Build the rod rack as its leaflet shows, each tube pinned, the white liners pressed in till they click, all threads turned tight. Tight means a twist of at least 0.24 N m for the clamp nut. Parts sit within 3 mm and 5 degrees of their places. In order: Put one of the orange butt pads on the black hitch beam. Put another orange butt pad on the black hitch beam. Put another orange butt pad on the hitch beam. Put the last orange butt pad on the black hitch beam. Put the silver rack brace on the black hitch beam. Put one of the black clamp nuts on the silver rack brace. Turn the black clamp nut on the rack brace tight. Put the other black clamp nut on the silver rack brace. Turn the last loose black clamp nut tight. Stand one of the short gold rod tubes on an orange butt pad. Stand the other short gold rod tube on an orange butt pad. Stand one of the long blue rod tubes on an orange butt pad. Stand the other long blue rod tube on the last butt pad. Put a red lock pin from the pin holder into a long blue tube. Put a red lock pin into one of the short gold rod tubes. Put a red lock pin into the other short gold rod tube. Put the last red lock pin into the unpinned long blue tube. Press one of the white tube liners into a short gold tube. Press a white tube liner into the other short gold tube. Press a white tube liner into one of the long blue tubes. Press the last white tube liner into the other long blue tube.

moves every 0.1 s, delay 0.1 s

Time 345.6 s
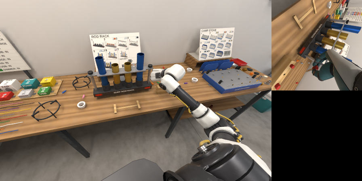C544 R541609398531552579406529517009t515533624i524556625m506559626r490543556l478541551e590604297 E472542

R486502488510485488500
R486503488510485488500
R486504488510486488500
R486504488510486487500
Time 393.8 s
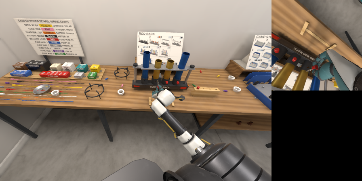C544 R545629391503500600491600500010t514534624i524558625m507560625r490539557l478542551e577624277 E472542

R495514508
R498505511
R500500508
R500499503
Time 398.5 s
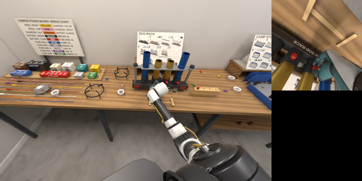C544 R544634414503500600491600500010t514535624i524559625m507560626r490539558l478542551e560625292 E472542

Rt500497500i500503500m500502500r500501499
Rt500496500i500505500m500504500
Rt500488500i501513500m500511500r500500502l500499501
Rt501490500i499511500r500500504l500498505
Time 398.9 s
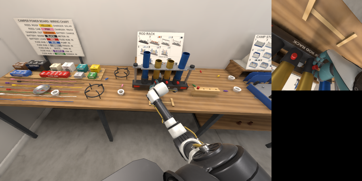C544 R544634414503500600491600500015t514532624i525561626m507562626r490540557l478542551e560625292 E472542

Rt501493500i499507500m500507500r500499504l500499504
Rr500501505l501498504
Rr500501504l501499504
Rl501499504
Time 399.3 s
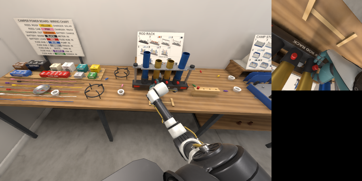C544 R544634414503500600491600500034t515522624i524571626m507572626r490539563l478539555e560625292 E472542

Rr500500502
Rr500500502
R500498498l500500501
hold
R499498491
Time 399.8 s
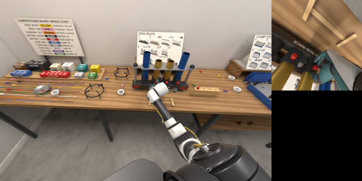C544 R544634414503500600491600500035t515522624i524571626m507572626r490540566l479539559e560625292 E472542

R499498481
R499497471500501501500
R500495468498503502500
R502492472495506505500
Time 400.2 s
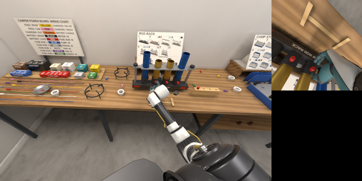C544 R544634408503501600491600500034t515522624i524571626m507572626r490540566l479539559e564626287 E472542

R504489480491509509500
R506487487489511511500
R507487490488511512500
R509490489487511512500
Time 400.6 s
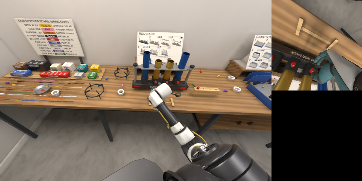C544 R545631400513511599480598491034t515522624i524571626m507572626r490540566l479539559e568625286 E472542

R510492488487512512500
R510493488487512512500
R510494488488512512500
R510495488488512512500
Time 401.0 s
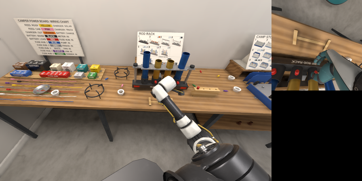C544 R550629395526533591461589479034t515522624i524571626m507572626r490540566l479539559e575619291 E472542

R511497487487512512500
R511497487487512512500
R511497488487511512500
R511498488488511512500
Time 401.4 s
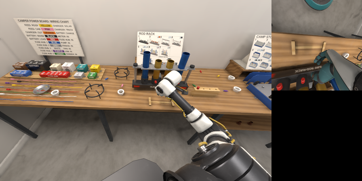C544 R555629389533552579443578473034t515522624i524571626m507572626r490540566l479539559e585610295 E472542

R511498489488511512500
R508498491491509509500
hold
hold
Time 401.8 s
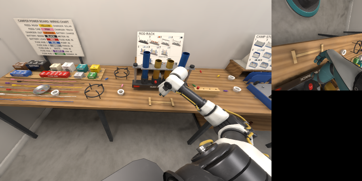C544 R558630386534566567430566471034t515522624i524571626m507572626r490540566l479539559e596596296 E472542

hold
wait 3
R500499500
hold
hold
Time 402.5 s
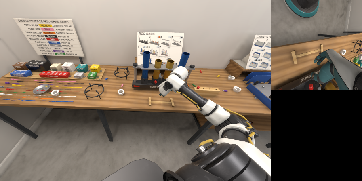C544 R559630385534567566429565471034t515522624i524571626m507572626r490540566l479539559e597595297 E472542

hold
B501498498
B504490491
B509477478
B515463465
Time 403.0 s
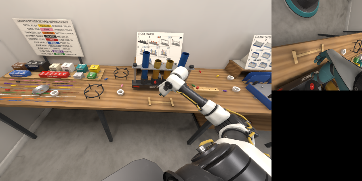C544 R559629386534567566430565471034t515522624i524571626m507572626r490540566l479539559e598595297 E472542

R503502504499500501500 B519452454
B521445449
B521444448
B520447451
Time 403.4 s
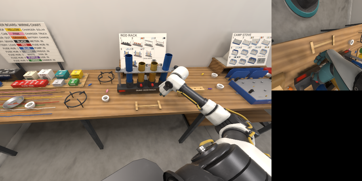C544 R560630386534567566429564471034t515522624i524571626m507572626r490540566l479539559e597595297 E472542

B516456458
R497495495 B512469470
B506484484
hold
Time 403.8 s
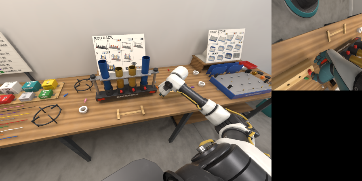C544 R558631385533568566429564470034t515522624i524571626m507572626r490540566l479539559e595595295 E472542

hold
hold
hold
hold
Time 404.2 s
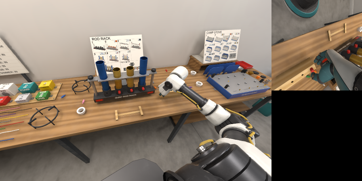C544 R559629385534567566429564471034t515522624i524571626m507572626r490540566l479539559e597595297 E472542

hold
hold
hold
hold
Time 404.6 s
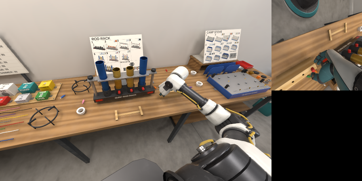C544 R559630385534567566429564471034t515522624i524571626m507572626r490540566l479539559e597595296 E472542

hold
R499487501495505505500
R500475502491509509500
R500466505488512512500
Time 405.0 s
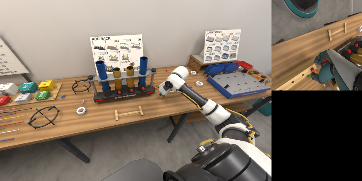C544 R559629385534569564428562471034t515522624i524571626m507572626r490540566l479539560e597594297 E472542

R500468505487512513500
R499469508487513513500
R500471510487513512500
R500477515487512513500
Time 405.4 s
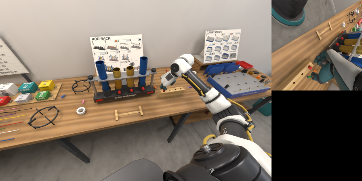C544 R559618387530584546414545475034t515522624i524571626m507572626r490540566l479539559e594589305 E472542

R501484519487512513500
R500495521488512512500
R500504521488512512500
R501514518488512512500
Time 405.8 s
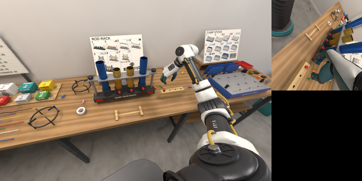C544 R559612393520594526405525484034t515522624i524571626m507572626r490540566l479539559e581590316 E472542

R501521514487512512500
R502525509488513512500
R501524506489512511500
R502515502493508507500
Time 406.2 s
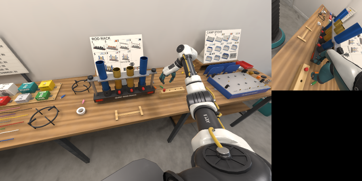C544 R559620399506600507400506497034t515522624i524571626m507572626r490540566l479539559e571587323 E472542

hold
hold
R499498497
hold
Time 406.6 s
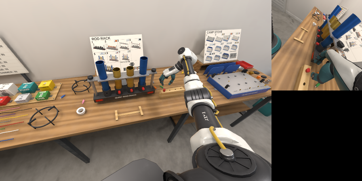C544 R559624400500600500400500503034t515522624i524571626m507572626r490540566l479539559e568585325 E472542

hold
R499517498
R499535497
R499542496
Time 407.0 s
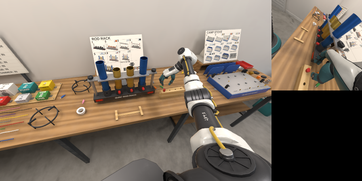C544 R559626400500600500400500503034t515522624i524571626m507572626r490540566l479539559e568585325 E472542

R500531497
R499516497
hold
hold
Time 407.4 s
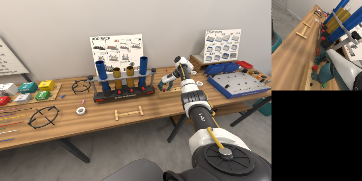C544 R559640399500600500400500503034t515522624i524571626m507572626r490540566l479539559e565588325 E472542

hold
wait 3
R500497496
hold
R500497496
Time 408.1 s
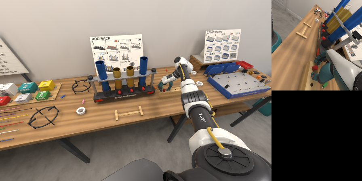C544 R559640399500600500400500503034t515522624i524571626m507572626r490540566l479539559e566588324 E472542

hold
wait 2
Rt500505500i500494500m500494500
hold
Ri500493500m500494500
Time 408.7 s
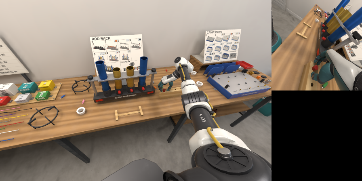C544 R559640399500600500400500503033t515523624i524570626m507571626r490540566l479539559e566589324 E472542

Rt500504500i500493499m500494499
Rt500504500i500493499m500494499
Rt500504500i500494500m500494500
Rt500504500i500496500m500495500
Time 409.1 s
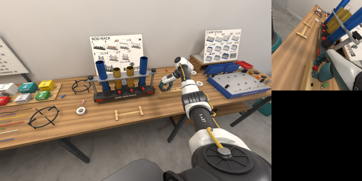C544 R559640399500600500400500503018t515529624i524561625m507563625r490540566l479539559e566589324 E472542

Rt500504500i500496500m500495500
Rt500499500i500495500m499500500
Ri500495500
Rt500506498i499498499m499496498r500500499
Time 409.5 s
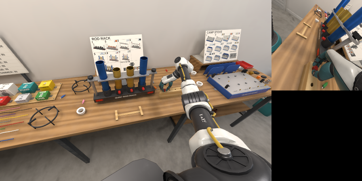C544 R559640399500600500400500503012t515531625i524557626m507559626r490540566l479539559e566589324 E472542

Rt501512497i498497498m500494498r500500497l500501498
R499491498t501509498i499499498m500495498l501500497
R499477498t501509498i499497498m500495498r500500497
R499464498t500510497i499495498m500494497r500500497l501501497
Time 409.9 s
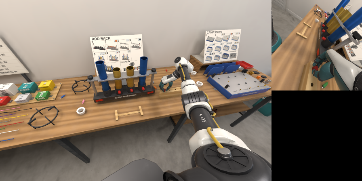C544 R559639399500600500400500503010t515532624i524556625m506559625r490540564l479539558e566589324 E472542

R499459497r500500497l501500497
R499459497r500500497
R500459497r500500497l500500498
R503460492i499496499l500500498
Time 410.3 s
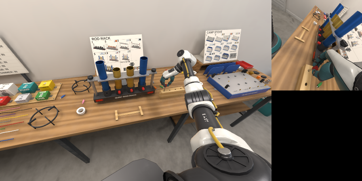C544 R559626399501600500400501503010t515533624i524555625m506559625r491540561l480539554e569586324 E472542

R509464481r500501497
R516472469t500511497m500493497l500501498
R520484461t500513496i499495498m499492497
R520494461t500514496i499494498r499501499
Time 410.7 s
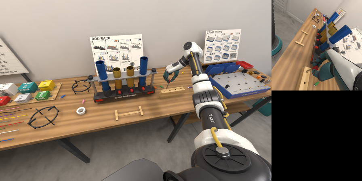C544 R562614395501600501400501503010t515533624i524555625m506559625r491540558l479539553e580584319 E472542

R511499473t501515495m499491496l500501499
R504499487r499501499
Rt500512496i499496498m500492496r500502499
Rt500509498i499497499m500493497l500501500
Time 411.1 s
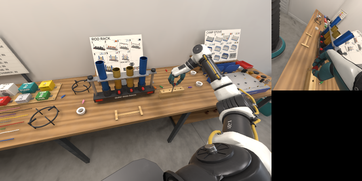C544 R567611384501600501400501503009t515533624i524555625m505559625r490541556l479541551e595579309 E472542

hold
hold
Rt500510497
hold
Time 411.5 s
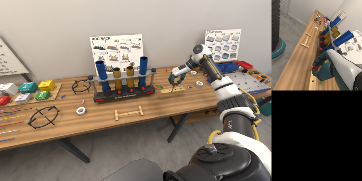C544 R567612384500600500400500503009t515533624i524555625m506558625r490543556l478542551e596579308 E472542

hold
R500499499
B498507505
B496518514
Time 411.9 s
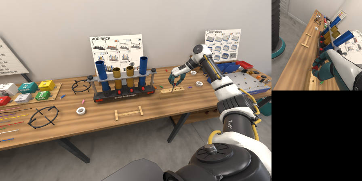C544 R567612384500600500400500503009t515533624i524555625m506559625r490543556l478542551e596579308 E472542

B492532524
B489543532
B486552538
B485558542
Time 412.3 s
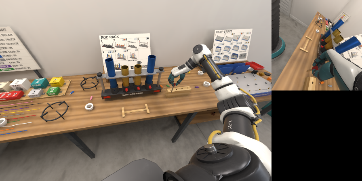C544 R566612383500600500400500503009t515533624i524555625m506559625r490543556l478542551e594579307 E472542

B484561544
B485558543
B486553540
B488546535
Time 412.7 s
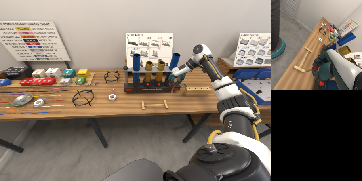C544 R568611384501600500400501503009t515533624i524555625m506559625r490543556l478542551e597579309 E472542

B491535526
B494522517
Rt499510497i499498499
hold
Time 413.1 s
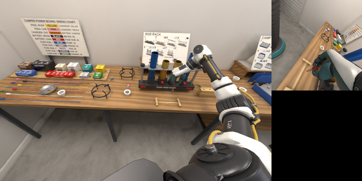C544 R569611384501600500400501503009t515533624i524555625m506559625r490543556l478542551e597579310 E472542

hold
hold
R495495497500500500500
hold
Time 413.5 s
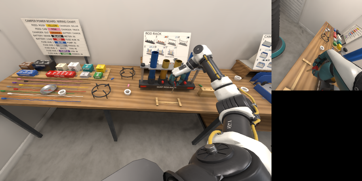C544 R568612384500600500400500503009t515533624i523556625m506559626r490543556l478542551e595579308 E472542

R498497497
hold
hold
hold
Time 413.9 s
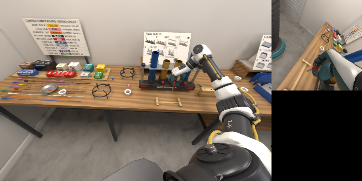C544 R567611384500600500400500503009t515533624i523556625m506559626r490543556l478542551e596579309 E472542

hold
R485495501506497497500
R472493503512494493500
R467494503516491491500
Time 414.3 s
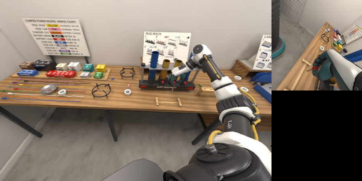C544 R566611384501600502400501503009t515533624i523556625m506559626r490543556l478542551e595579308 E472542

R473496502517491490500
R480498501517491491500t498511497m500492496
R483498500517492491500i500497499m500491496
R485499500516492491500t499512496
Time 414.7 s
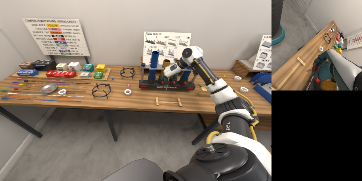C544 R556610386512596524401514492009t515533624i523556625m506559626r490543556l478542551e596582307 E472542

R485500500516491491500
R485501500516491491500t500513496m500490495
R486501499516491491500
R488502499516492491500
